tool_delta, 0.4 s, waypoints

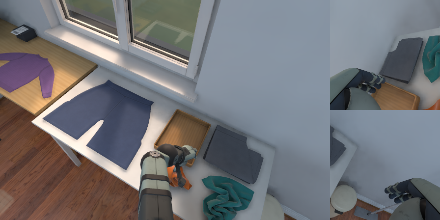R 504 698 28, 0 100 0, 81 0 59, 81, tips 13 -10 103, 18 89 104, 3 89 105, -11 90 102. L 128 719 282, 0 100 0, -81 0 -59, 81, tips 13 10 103, 18 -89 104, 3 -89 105, -11 -90 102. Base. Camera 1028, 5 80 60, 100 -7 0

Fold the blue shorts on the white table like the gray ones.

R500500500500500500500 L500499500500500500500 B474558487
